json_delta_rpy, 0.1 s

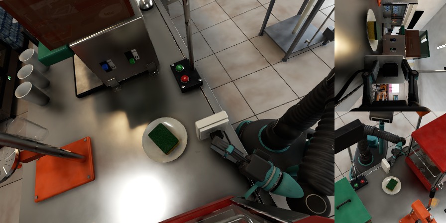R 345 327 1034, 98 -19 2, -1 5 100, 57. Camera 334 451 1521, 35 -30 -89, -88 -43 -20

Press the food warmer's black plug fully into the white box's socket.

{"arm": {"position": {"x": -7.9, "y": 2.1, "z": 0.4}, "grip": 0.53}}
